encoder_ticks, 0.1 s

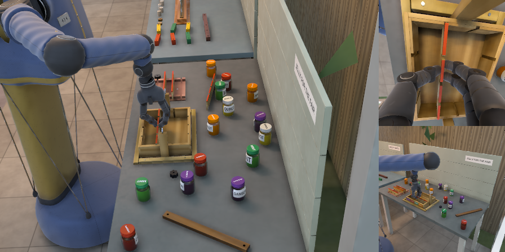R joints 102 46 -118 130 -65 -12 154, 580 -203 56, 11 5 -99, 95 29 12, 0, tips 0 -12 175, 15 11 177, -15 11 176. Torso joints 694. Base. Camera 1214 -1734 1185, -25 78 -58, 96 27 -6
3203,2568,700,3531,1303,1908,3801,0,0,-12,175,15,11,177,-15,11,176,694,0,0,2048

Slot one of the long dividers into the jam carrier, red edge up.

3199,2568,700,3531,1305,1903,3799,0,0,4,168,15,-1,172,-15,-2,170,694,0,0,2048
